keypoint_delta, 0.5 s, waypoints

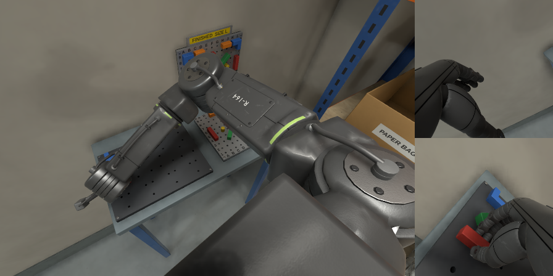R -267 569 257, 0 100 0, -51 0 86, 10, tips 13 29 104, 20 51 105, 6 51 105, -8 34 53, -17 33 48. L -425 272 107, 0 100 0, 62 0 -78, 81, tips 13 10 103, 18 -89 104, 3 -90 105, -11 -90 102, -24 -88 86. Base. Head -38 53. Camera 1480, 0 80 60, 100 0 0

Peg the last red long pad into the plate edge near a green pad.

R507472503494499508504499491t502517494i498491497m499492497r500500496l500500496 B500500500
